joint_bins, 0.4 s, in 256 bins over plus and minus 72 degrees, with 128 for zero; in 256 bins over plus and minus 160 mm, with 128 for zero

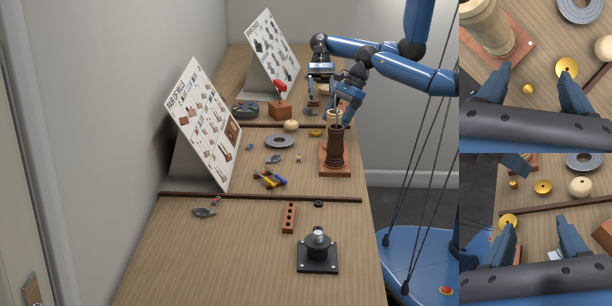R joints 36 -4 100 54 -107 86, 410 -241 906, 27 76 -59, 94 -34 0, 60. L joints -50 6 97 -28 -87 -119, 443 -57 886, 50 12 -85, 23 -97 0, 70. Torso joints 739. Base. Camera 1161 1468 1614, -21 -87 -45, -97 25 -4

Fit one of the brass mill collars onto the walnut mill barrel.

134 130 123 128 125 123 163 129 146 104 129 133 131 190 128 128 128 128
